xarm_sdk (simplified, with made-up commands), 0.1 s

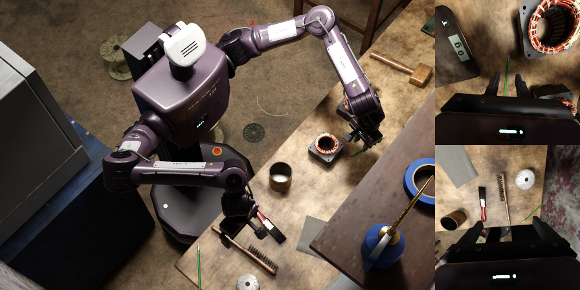R 483 -240 248, 0 0 -100, 0 -100 0, 110. L 562 306 72, 0 0 -100, -95 30 0, 34. Camera 855 -576 1698, -37 30 -88, 75 66 -9
right.set_servo_cartesian([483.1, -239.9, 247.8, 180.0, 0.1, 0.0])
right.set_gripper_position(850)
left.set_servo_cartesian([561.5, 305.9, 72.0, 179.9, 0.0, -107.5])
left.set_gripper_position(259)

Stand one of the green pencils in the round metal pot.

right.set_servo_cartesian([482.7, -240.2, 247.7, 180.0, 0.0, 0.0])
left.set_servo_cartesian([561.8, 306.0, 67.2, 179.8, -0.1, -108.6])
